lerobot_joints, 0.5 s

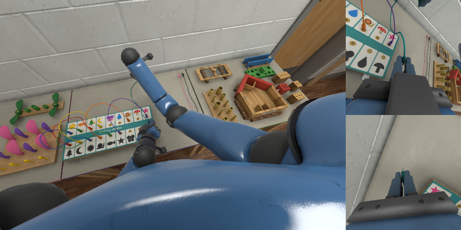R joints -29 43 73 -14 -99 -106, 664 51 189, 37 -7 -93, -71 -66 -23, 11. L joints -53 -24 142 -37 -75 73, 371 41 169, 82 -13 -56, 17 -88 44, 11. Torso joints 603. Base. Camera 92 -13 769, 45 -9 -89, -20 -98 0
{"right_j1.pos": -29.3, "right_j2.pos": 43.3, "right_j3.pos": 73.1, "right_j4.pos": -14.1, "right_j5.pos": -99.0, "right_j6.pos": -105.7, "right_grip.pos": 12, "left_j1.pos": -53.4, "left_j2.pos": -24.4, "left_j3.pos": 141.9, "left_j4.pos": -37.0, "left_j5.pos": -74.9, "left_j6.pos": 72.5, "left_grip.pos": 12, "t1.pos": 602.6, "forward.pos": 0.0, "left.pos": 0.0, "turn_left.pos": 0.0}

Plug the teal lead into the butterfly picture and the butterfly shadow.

{"right_j1.pos": -36.8, "right_j2.pos": 49.7, "right_j3.pos": 73.5, "right_j4.pos": 3.0, "right_j5.pos": -110.9, "right_j6.pos": -79.4, "right_grip.pos": 0, "left_j1.pos": -50.7, "left_j2.pos": -25.6, "left_j3.pos": 142.8, "left_j4.pos": -50.8, "left_j5.pos": -79.4, "left_j6.pos": 77.5, "left_grip.pos": 0, "t1.pos": 602.6, "forward.pos": 0.0, "left.pos": -0.1, "turn_left.pos": 0.0}
